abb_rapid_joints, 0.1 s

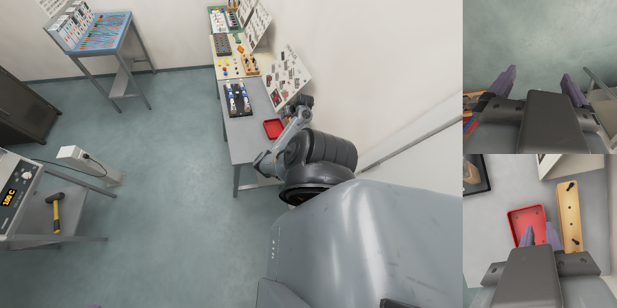R joints 12 18 113 93 -27 -87 -21, 0 -788 973, 16 -41 -90, -93 -37 0, 27. L joints 29 -2 14 76 -32 -106 20, 579 275 968, 0 0 -100, 0 -100 0, 94. Torso joints 557. Base. Head -77 60. Camera 175 -65 1673, 11 -49 -87, -98 -22 0
T_ROB_R: MoveAbsJ [11.6,17.9,113.5,93.5,-27.0,-87.0,-21.0], vmax, fine, tool0;
T_ROB_R: g_MoveTo 26.8;
T_ROB_L: MoveAbsJ [29.3,-2.1,13.6,75.5,-31.6,-106.0,19.7], vmax, fine, tool0;
T_ROB_L: g_MoveTo 94.0;
Set_torso [556.6];
Set_base [0.0,0.0,0.0];
Set_head [-77.4,60.2];

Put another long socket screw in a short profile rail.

T_ROB_R: MoveAbsJ [12.5,20.6,122.3,93.5,-30.2,-89.0,-27.0], vmax, fine, tool0;
Set_head [-77.3,60.2];
